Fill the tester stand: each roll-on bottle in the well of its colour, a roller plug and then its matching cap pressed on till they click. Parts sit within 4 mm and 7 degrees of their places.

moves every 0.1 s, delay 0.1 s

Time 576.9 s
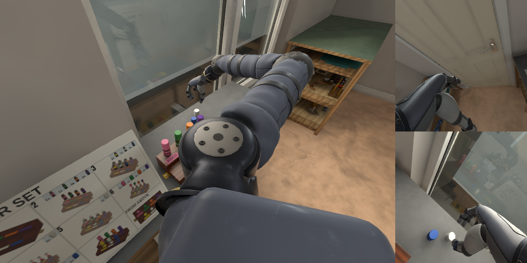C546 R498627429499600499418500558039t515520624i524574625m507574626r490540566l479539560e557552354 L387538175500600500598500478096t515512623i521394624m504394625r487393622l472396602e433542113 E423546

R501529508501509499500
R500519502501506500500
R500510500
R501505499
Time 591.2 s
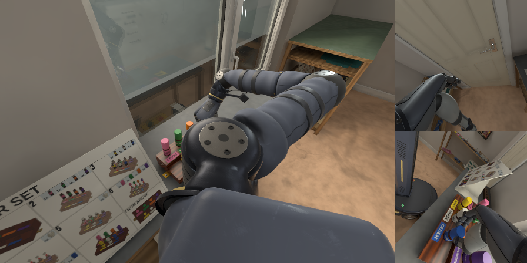C546 R510629374500600500431500428020t514527624i525561625m505563625r490542556l478541551e572557339 L387537175500600500598500478096t515512623i521394624m504394625r487393622l472396602e433541113 E423546

R500501500
hold
Rt503522493i498488496m500491497
R500500501t501508498i500496499m500497499
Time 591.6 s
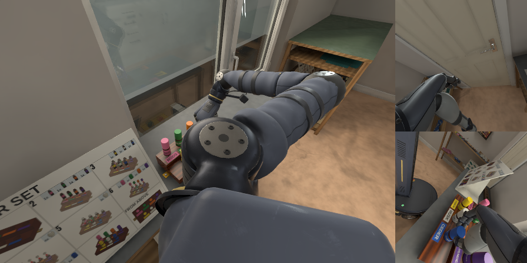C546 R510629375500600500431500428021t514527624i523562625m506563625r490543556l478542551e572557339 L387537175500600500598500478096t515512623i521394624m504394625r487393622l472396602e433542113 E423546

R500499501t500499500i500501500m500501500
R500498500t500498500i500502500m500502500
R500497500t500497500i500503500m500503500
R500491500t500496500i500504500m500504500
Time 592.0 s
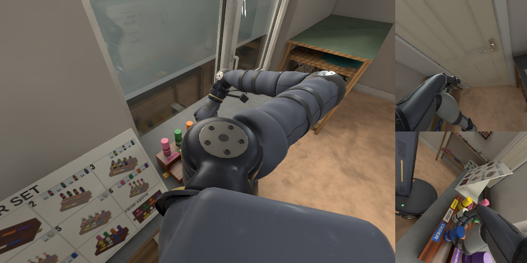C546 R510629375500600500431500428026t514524624i524565626m506566625r490543556l478542551e572557339 L387537175500600500598500478096t515512623i521394624m504394625r487393622l472396602e433541113 E423546

R501485500t501497500i500507500m500505500r500498503l500500503
R503486503t501499500i500505500r500499503l500499503
R506491507t501501500r500498507l501498506
R508498510m501500500r500500504l500499504
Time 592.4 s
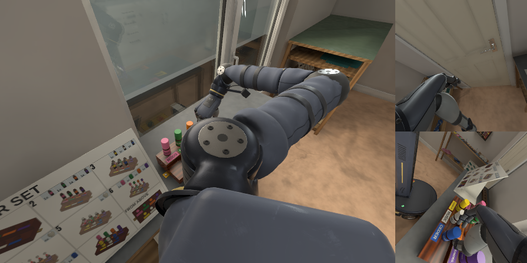C546 R511623376500600500431500428034t515522624i524571626m506571625r490541560l478540554e573555338 L387537175500600500598500478096t515512623i521394624m504394625r487393622l472396602e433541114 E423546

R509504511500499500500r500500504l500500503
R506510507r500500502l500500502
R502513503r500500502
R501517501m500501500
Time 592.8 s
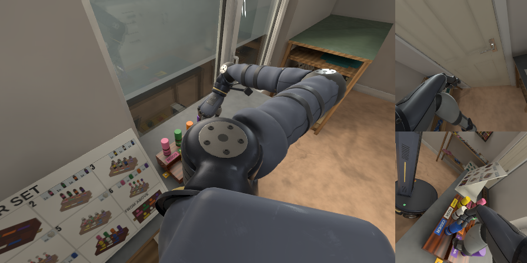C546 R513625379499600499431499427032t515523624i524570625m507569625r490541564l478540558e572556340 L387537175500600500598500478096t515512623i521394624m504394625r487393622l472396602e433542114 E423546

R502521502r500499501l501500501
R502522503r500499501
Ri500504502m500505502r500499501l500499501
Ri500506503m500507503
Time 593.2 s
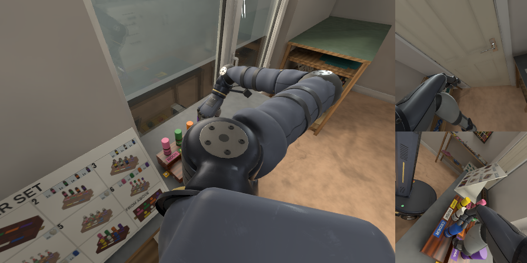C546 R512626380498600498431497427028t515523624i523566623m506566623r490540566l479539559e571557342 L387537175500600501598500478096t515512623i521394624m504394625r487393622l472396602e433542115 E423546

Ri500507504m500508504
R504518505t500496500i500513504m500514504
R504508505t500487500i500525503m500525503
R503496505t500484500i500532501m500532501
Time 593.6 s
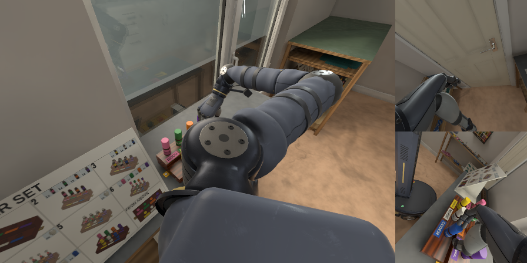C546 R513625379498600498431497427042t515518624i523574626m506575625r490540566l478539560e572557341 L387537175500600500598500478096t515512623i521394624m504394625r487393622l472396602e433542115 E423546

R501486503i500528498m500527499
R499474500i500506499m500511499
R500461496i501492500m500494500
R501453494i501489501m500488501
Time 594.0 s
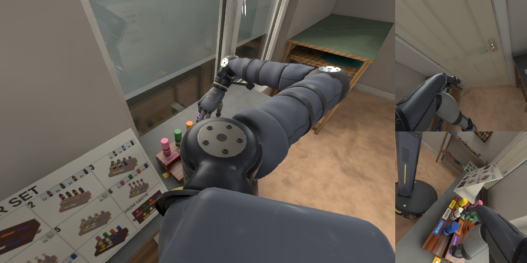C546 R513615379500600500431500427075t515506624i523595625m506598625r490540566l478539560e573553338 L387536175500600500598500478096t515512623i521394624m504394625r487393622l472396602e432541113 E423546

R502452492i500493500
R502454489
R503462483m500498500
R504472478
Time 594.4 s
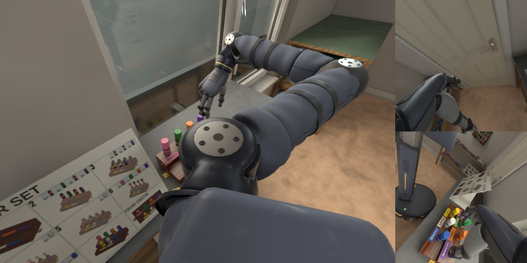C546 R515595374500600500431500427067t515506624i523588625m506588625r490540566l478539560e577547333 L387536175500600500598500478096t515512623i521394624m504394625r487393622l472396602e433541113 E423546

R503485479
R503495484
R502500492
R500501498
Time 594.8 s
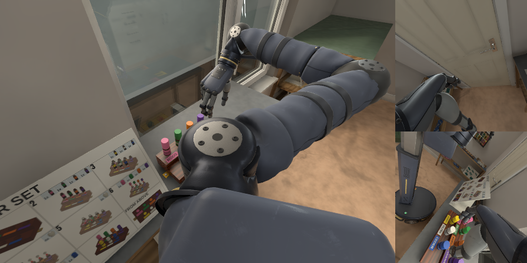C546 R516591367500600500431500427067t515506624i523588625m506588625r490540566l478539560e580546328 L387537175500600500598500478096t515512623i521394624m504394625r487393622l472396602e432541114 E423546

hold
hold
hold
hold
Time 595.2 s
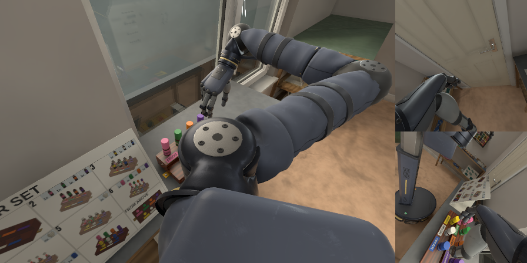C546 R516592367500600500431500427067t515506624i523588625m506588625r490540566l478539560e580546328 L387537175500600500598500478096t515512623i521394624m504394625r487393622l472396602e433541113 E423546

hold
hold
hold
hold
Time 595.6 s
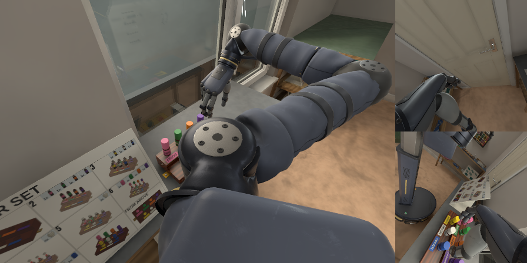C546 R516592367500600500431500427067t515506624i523588625m506588625r490540566l478539560e579546328 L387537175500600500598500478096t515512623i521394624m504394625r487393622l472396602e433541113 E423546

hold
hold
hold
hold
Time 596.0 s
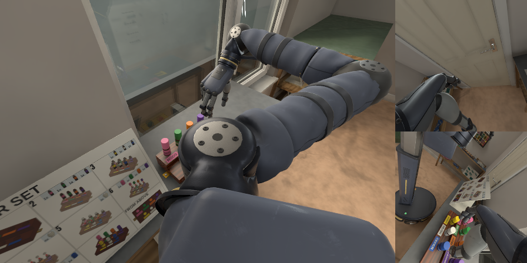C546 R516592367500600500431500427067t515506624i523588625m506588625r490540566l478539560e579546328 L387537175500600500598500478096t515512623i521394624m504394625r487393622l472396602e433541113 E423546

done
